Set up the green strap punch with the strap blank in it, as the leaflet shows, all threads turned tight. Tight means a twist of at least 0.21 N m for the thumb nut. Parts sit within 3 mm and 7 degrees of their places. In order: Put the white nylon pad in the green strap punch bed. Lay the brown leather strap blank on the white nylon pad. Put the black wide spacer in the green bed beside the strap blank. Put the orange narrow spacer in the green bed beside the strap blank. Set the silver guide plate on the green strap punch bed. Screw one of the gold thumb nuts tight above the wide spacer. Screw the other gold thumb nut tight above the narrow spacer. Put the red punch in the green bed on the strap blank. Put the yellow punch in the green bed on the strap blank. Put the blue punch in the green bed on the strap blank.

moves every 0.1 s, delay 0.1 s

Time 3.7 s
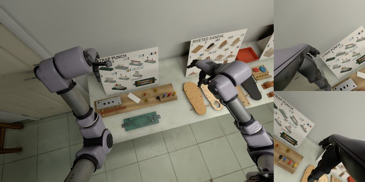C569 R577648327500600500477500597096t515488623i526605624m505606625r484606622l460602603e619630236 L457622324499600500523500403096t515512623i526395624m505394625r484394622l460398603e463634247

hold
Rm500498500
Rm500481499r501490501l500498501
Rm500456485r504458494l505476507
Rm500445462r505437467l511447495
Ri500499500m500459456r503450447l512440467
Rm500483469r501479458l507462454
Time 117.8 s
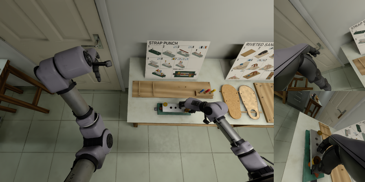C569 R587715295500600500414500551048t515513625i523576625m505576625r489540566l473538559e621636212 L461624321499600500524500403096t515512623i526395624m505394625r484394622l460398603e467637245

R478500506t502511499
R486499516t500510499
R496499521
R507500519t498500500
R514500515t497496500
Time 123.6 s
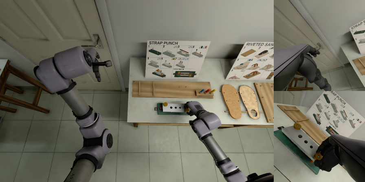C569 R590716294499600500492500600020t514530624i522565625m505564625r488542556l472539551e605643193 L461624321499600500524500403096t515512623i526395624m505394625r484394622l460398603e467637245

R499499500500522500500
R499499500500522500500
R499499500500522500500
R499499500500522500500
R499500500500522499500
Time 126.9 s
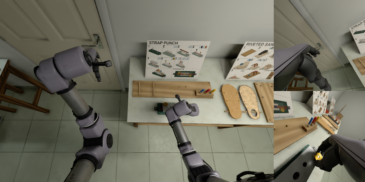C569 R590715294500600499598500518021t512529624i522565625m505564625r488543555l472540551e572656209 L461624321499600500524500403096t515512623i526395624m505394625r484394622l460398603e467637245

Rt501500500i500501500
Rt501500500m500500499
Rt501498500i500503500m500502500
Rt502493500i501507500m500506500r500499503l500499502
Rt503491500i501510500m500509500r500497506l500499504
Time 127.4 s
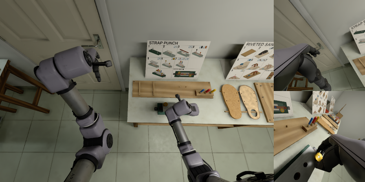C569 R590715295500600500599500516030t512524624i522569625m505569626r488543556l472540552e571656210 L461624321499600500524500403096t515512623i526395624m505394625r484394622l460398603e467637245

Rt502494500i501506500r500497507l500499504
Rt502498500i500502500m500503500r500499506l500499505
Ri500499500r500500504
Rm500499500r500500503l500499503
Rl500499502
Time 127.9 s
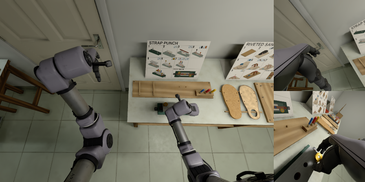C569 R590715295500600500599500516041t515519624i523575625m505575626r489540565l473538558e571656210 L461624321499600500524500403096t515512623i526395624m505394625r484394622l460398603e467637245

R500498500
R502489501500499501500
R505481504500497501500
R517480514500491500500
R529483524500485499500
R537486530500482500500
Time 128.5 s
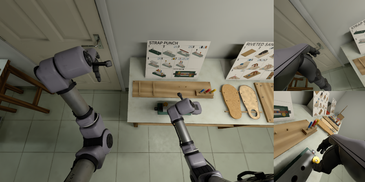C569 R595709298500600499597501525041t515519624i523575625m505575626r489540566l473538559e580655211 L460624321499600500524500403096t515512623i526395624m505394625r484394622l460398603e467637245

R539488532500481500500
R539489532501481500500
R539490532501481500500
R540492531500481500500
R540492532500481500500
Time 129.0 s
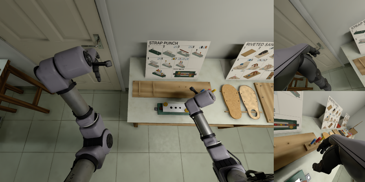C569 R614703315500600499583501556041t515519624i523575625m505575626r489540566l473538559e604648220 L461624321499600500524500403096t515512623i526395624m505394625r484394622l460398603e467637245

R537492530501483500500
R533493526501485500500
R526496521501488500500
R518497515500491500500
R509499508500495500500
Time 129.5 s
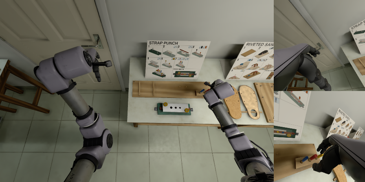C569 R631700328500600499565501576041t515519624i523575625m505575626r489540566l473538559e617639228 L461624321499600500524500403096t515512623i526395624m505394625r484394622l460398603e467637245

R504499503
hold
hold
R499503500501492500500t500501500i500498500m500498500
R499505500501485500500t500505500i500495500m500494500
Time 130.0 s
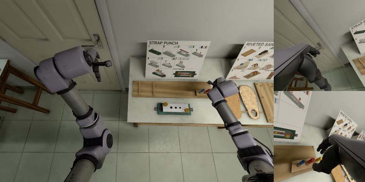C569 R633700330500600499562501579041t515519624i523575625m505575626r489540566l473538559e618638229 L461624321499600500524500403096t515512623i526395624m505394625r484394622l460398603e467637245

R501506499500481500500
R501506500500481500500t500504500i500495500m500495500
R500506500500481500500t500504500i500496500
R500505500500481500500
R500505500500481500500t500508498i500496499m500495498r500500499l500500499
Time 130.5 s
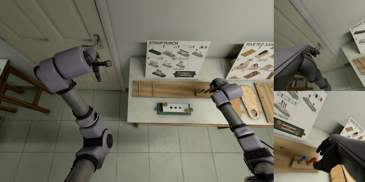C569 R633703330500600499532500595028t515525624i522567625m505568626r489540566l473538559e623635227 L460624321499600500524500403096t515512623i526395624m505394625r484394622l460398603e467637245

R501506500501482500500t500500501i500499500m500499500r500500501l500500501
R500508500501483500500t500502500i500498500m500498500r500500501l500500501
R500510500500485500500t500498501i500502501m500502501
R500514500500491501500
R500516500l500500499
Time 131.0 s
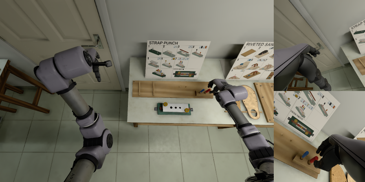C569 R633707330500600500503500600023t515528624i522566626m505566625r489540566l473538560e624634229 L461624321499600500524500403096t515512623i526395624m505394625r484394622l460398603e467637245

R499512499
hold
hold
hold
Rt500502500i500497500m500498500
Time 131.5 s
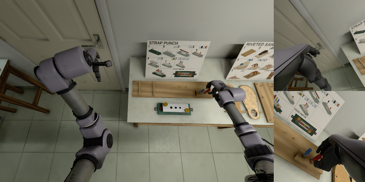C569 R633711330500600500502500600025t515527624i522567626m505567625r489540566l473538559e622635229 L461624321499600500524500403096t515512623i526395624m505394625r484394622l460398603e467637245

Rt500506500i499493500m500495500
Rm500495500
Rt500505500i499493500m500494500
Rt500505500i499493500m500494500
Rt500505500i499493500m500494500
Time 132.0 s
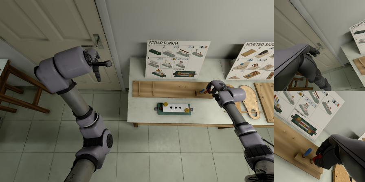C569 R633711330500600500502500600011t515533625i521559626m505559626r489540566l473538559e622635229 L461624321499600500524500403096t515512623i526395624m505394625r484394622l460398603e467637245

Rt500502499i500497499m500499499
Rt501507498i500496498m500498498r500500499
Rt501512496i500494497m500497497r500500497l500500498
Rt501513496m500495498
R500498501i499493497r500500497l500500497
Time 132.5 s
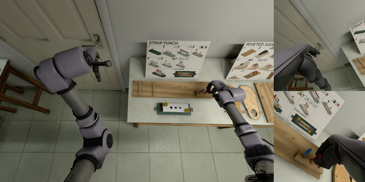C569 R633711329500600500502500600009t515534624i521557626m505558625r489540565l473538558e622635229 L461624321499600500524500403096t515512623i526395624m505394625r484394622l460398603e467637245

R501488501r500500497
R500476500r500500497l500500498
R499463499r500500497l500500498
R495454498
R488450495t502512496r500501497l500501498
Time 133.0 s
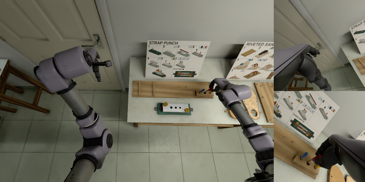C569 R632700329500600500502500600008t514534624i521557625m505558625r489540560l473538555e628630227 L461624321499600500524500403096t515512623i526395624m505394625r484394622l460398603e467637245

R477451491
R465463485r500501498l500501498
R456476481
R449487478r500501499l500501498
R448497477
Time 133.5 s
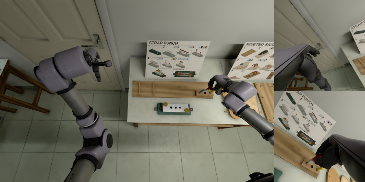C569 R614680321500600501502499600008t515535624i521557626m505558625r488542557l473539552e641613221 L461624321499600500524500403096t515512623i526395624m505394625r484394622l460398603e467637245

R448506477
R448510478499499500500
R450514479
R451517479
R451521478
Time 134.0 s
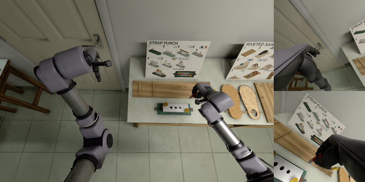C569 R590685311500600500502500600008t515535624i521557626m505558625r488542557l472540551e620637210 L461624321499600500524500403096t515512623i526395624m505394625r484394622l460398603e467637245

R453521480
R458521482
R464519485
R472516488
R480511492
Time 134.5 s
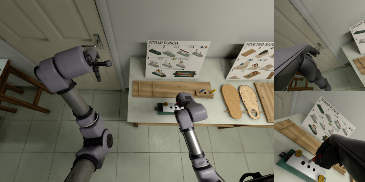C569 R568695301500600500502500600008t515535624i521557626m505558625r488542557l472540551e580653197 L460624321499600500524500403096t515512623i526395624m505394625r484394622l460398603e467637245

R489506495
hold
hold
hold
R500500500
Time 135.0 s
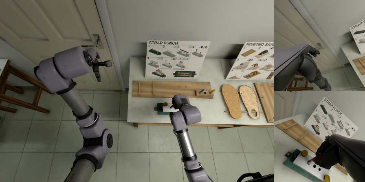C569 R564698299500600500502500600008t515535624i521557626m505558625r488542557l472540551e571653195 L461624321499600500524500403096t515512623i526395624m505394625r484394622l460398603e467637245

R500501500502500498500
R499503500503500496500
R498504499
R499505500
R501506500
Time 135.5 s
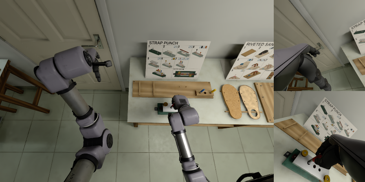C569 R564699299504600502502498600008t515535624i521557626m505558625r488542557l472540551e569653193 L460624321499600500524500403096t515512623i526395624m505394625r484394622l460398603e467637245

R501506500
R500506500
R500506500
R500505500
R500505500
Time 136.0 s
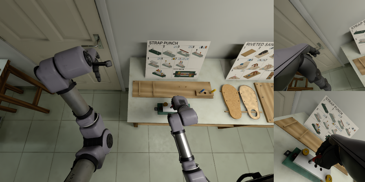C569 R564703299504600502502498600008t515535624i521557626m505558625r488542557l472540551e569653193 L461624321499600500524500403096t515512623i526395624m505394625r484394622l460398603e467637245

R500505500
R500506500
R500506500
R500505500
R500503500
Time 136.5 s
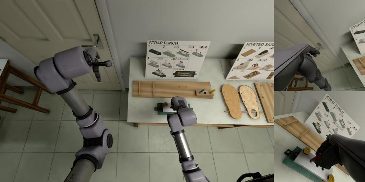C569 R564706299504600502502498600008t515535624i521557626m505558625r488542557l472540551e569653194 L461624321499600500524500403096t515512623i526395624m505394625r484394622l460398603e467637245

hold
hold
Rt502508498i500495499r500501499l500501500
Rt501503499i500498499m500498499r500501500l500501500
Rt500499500i500500499m500501500r500499500l500499500
Ri500501500r500499501l500499500
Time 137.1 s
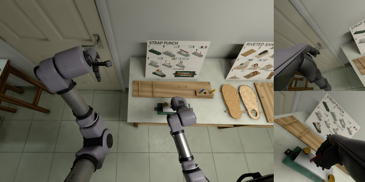C569 R564706299504600502502498600009t515534624i521558626m505558625r488543556l472540551e569653194 L461624321499600500524500403096t515512623i526395624m505394625r484394622l460398603e467637245

Ri500501500m500501500
Rt500499500i500501500m500501500
Rt500497500i500503500m500503500
Rt500493500i501508500m500507500r500499502l500499502
Rr500499505l500499504
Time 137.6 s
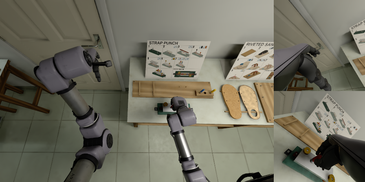C569 R564706299504600502502498600014t515532624i522560626m505561626r488542557l472539551e569653194 L461624321499600500524500403096t515512623i526395624m505394625r484394622l460398603e467637245

Rt500497500r500499505l500499506
Rr500499506l500499505
Rl500499504
Rr500500503
hold
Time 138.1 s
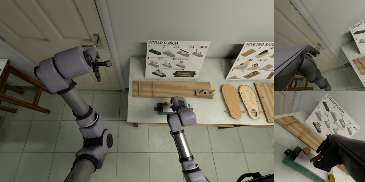C569 R564706299504600502502498600026t515527624i522567626m505567626r489540564l473537558e569653194 L461624321499600500524500403096t515512623i526395624m505394625r484394622l460398603e467637245

R500498500r500500501l500500501
R500490500
R502482501
R514481506500501500500
R529485511
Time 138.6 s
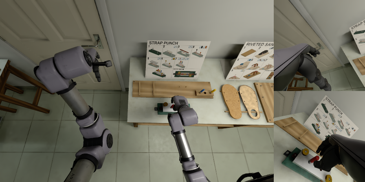C569 R566700300503600502502498600026t515527624i522567626m505567626r489540566l473537560e572653194 L460624321499600500524500403096t515512623i526395624m505394625r484394622l460398603e467637245

R543491516499502500500
R548495518499503501500
R549498519
R550499519500502500500
R548501518500502500500
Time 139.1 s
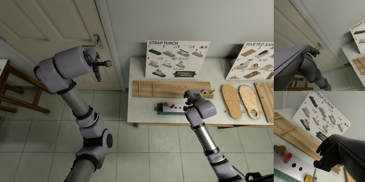C569 R590698309503600501506499600026t515527624i522567626m505567626r489540566l473537560e604647204 L461624321499600500524500403096t515512623i526395624m505394625r484394622l460398603e467637245

R549501518500503501500
R549501518500503501500
R548501518
R548502518500502500500
R549502518500503501500
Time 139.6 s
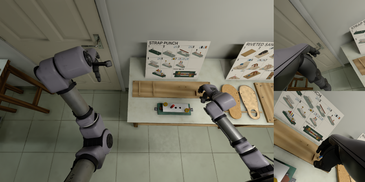C569 R612698318501600500509499600026t515527624i522567626m505567626r489540566l473537560e623635213 L461624321499600500524500403096t515512623i526395624m505394625r484394622l460398603e467637245

R548502518
R547502517500502500500
R542501516500502500500
R536501514500502500500
R528502511500502500500
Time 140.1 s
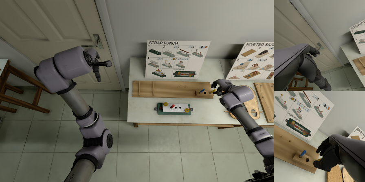C569 R636699327500600500513500599026t515527624i522567626m505567626r489540566l473537560e631626223 L461624321499600500524500403096t515512623i526395624m505394625r484394622l460398603e467637245

R521502508
R512501504
hold
hold
hold
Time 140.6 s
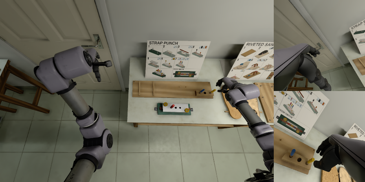C569 R643700329500600500514500599026t515527624i522567626m505567626r489540566l473537560e632626228 L461624321499600500524500403096t515512623i526395624m505394625r484394622l460398603e467637245

hold
R499507500t500501500i500499500m500499500
R499515500
R498521500
R499522500
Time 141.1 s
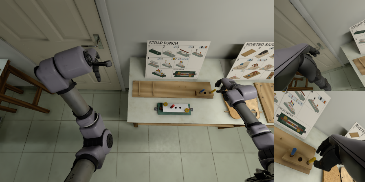C569 R643705329500600500514500599024t515528624i522566626m505566626r489540566l473537560e628630229 L460624321499600500524500403096t515512623i526395624m505394625r484394622l460398603e467637245

R500519500
R500514500
R500507500
hold
hold
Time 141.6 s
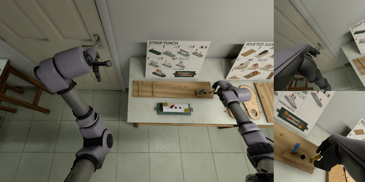C569 R643711329500600500514500599024t515528624i522566626m505566626r489540566l473537560e624633231 L461624321499600500524500403096t515512623i526395624m505394625r484394622l460398603e467637245

R500500500
Rt500501500i500497500m500498500
Rt500505500i499494500m500494500
hold
Rt500505500i499494500m500494500
Rt500504500i499494500m500494500
Rt500504500i499494500m500494500
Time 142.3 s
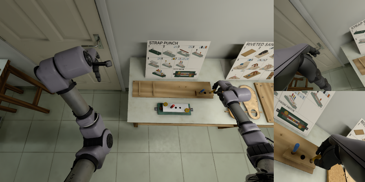C569 R643711329500600500514500599013t515533624i522560626m505560626r489540566l473537560e624633231 L461624321499600500524500403096t515512623i526395624m505394625r484394622l460398603e467637245

Rt499500500i500495500m500494500
Rt500503499i500497499m500498499
Rt501509497i500496498m500498498r500500499l500501499
Rt502514495i500495497m500497497r500500497l500500497
R500499500t502514496m500495497
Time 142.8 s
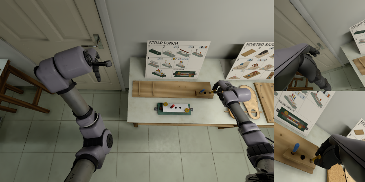C569 R643711329500600500514500599007t515534624i521556626m505556626r489540565l473538559e624633231 L461624321499600500524500403096t515512623i526395624m505394625r484394622l460398603e467637245

R500489500t501512497i499493498r500500497l500500498
R499478500r500500497l500500498
R491468496l500500498
R478466491500498500500r500500497l500500498
R464474484500497500500
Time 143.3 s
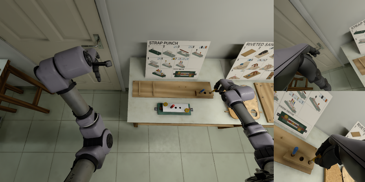C569 R640701328500600500514500599006t515535624i521556626m505556625r489540561l473537555e631626226 L461624321499600500524500403096t515512623i526395624m505394625r484394622l460398603e467637245

R454482480500497501500r500501497l500501498
R449489478500498501500
R448493478500497501500
R448496478r500501498l500501498
R449498479499497500500
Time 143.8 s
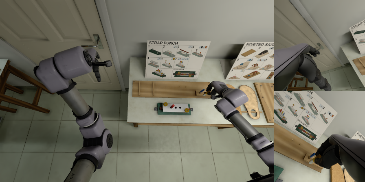C569 R619694319500600501510499599006t515535624i521556626m505556625r488541557l473538553e632626216 L461624321499600500524500403096t515512623i526395624m505394625r484394622l460398603e467637245

R448499479499497500500
R447500478500497501500
R448503478500497501500
R449504478499497500500
R453505481499497500500
